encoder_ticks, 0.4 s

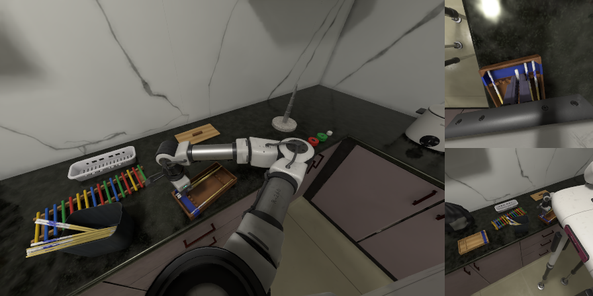R joints 55 93 -93 130 -89 85 -45, 603 65 931, 0 0 -100, 87 50 0, 5. Torso joints 682. Base. Head -14 43. Camera 251 -20 1479, 71 -17 -68, -24 -97 0
2671,3111,991,3526,1033,3020,1540,5,682,0,0,2048,1892,2536

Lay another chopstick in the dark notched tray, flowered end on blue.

2671,3093,951,3521,994,3000,1537,0,682,0,0,2048,1892,2536
